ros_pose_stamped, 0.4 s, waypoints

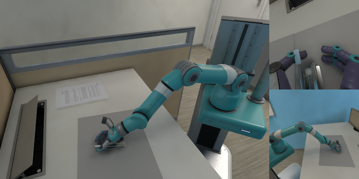R 526 -483 16, 51 -68 -52, -86 -45 -24, 23, tips 0 -19 108, 10 18 109, -10 19 107. Camera 914 -137 657, -75 -32 -57, -40 92 1
pose: {position: {x: 0.5262, y: -0.4827, z: 0.0164}, orientation: {x: 0.715, y: -0.500, z: 0.463, w: 0.153}}
gripper: {position: 0.0234}
thumb: {thumb_x: 0.0000, thumb_y: -0.0193, thumb_z: 0.1078}
index: {index_x: 0.0097, index_y: 0.0184, index_z: 0.1086}
middle: {middle_x: -0.0097, middle_y: 0.0185, middle_z: 0.1074}

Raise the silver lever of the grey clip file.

pose: {position: {x: 0.5259, y: -0.4829, z: 0.0164}, orientation: {x: 0.687, y: -0.531, z: 0.495, w: 0.028}}
gripper: {position: 0.0185}
thumb: {thumb_x: 0.0000, thumb_y: -0.0189, thumb_z: 0.1072}
index: {index_x: 0.0097, index_y: 0.0105, index_z: 0.1086}
middle: {middle_x: -0.0097, middle_y: 0.0179, middle_z: 0.1083}
